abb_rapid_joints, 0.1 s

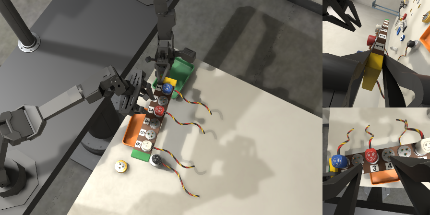R joints 60 25 59 158 -77 43, 395 -33 1060, 48 10 -87, 30 -95 5, 48. L joints 46 22 132 164 73 -81, 365 79 973, 47 -87 13, 3 -13 -99, 19. Camera 834 -439 2690, -23 24 -94, 84 54 -7
T_ROB_R: MoveAbsJ [60.2,25.1,58.8,158.2,-76.5,43.4], vmax, fine, tool0;
T_ROB_R: g_MoveTo 48.0;
T_ROB_L: MoveAbsJ [45.7,21.9,132.1,163.5,72.6,-81.0], vmax, fine, tool0;
T_ROB_L: g_MoveTo 19.1;

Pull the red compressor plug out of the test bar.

T_ROB_R: MoveAbsJ [59.1,28.2,52.6,162.3,-81.2,42.5], vmax, fine, tool0;
T_ROB_L: g_MoveTo 7.4;
